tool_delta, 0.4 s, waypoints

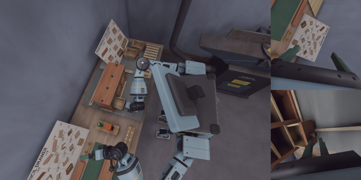R -115 1106 288, -53 83 16, 80 55 -23, 21. L -288 840 -69, -87 46 -15, -45 -89 -8, 110. Base. Camera 1182, -3 92 38, 100 3 0

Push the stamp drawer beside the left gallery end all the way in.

R500460531503499500501 L500500500
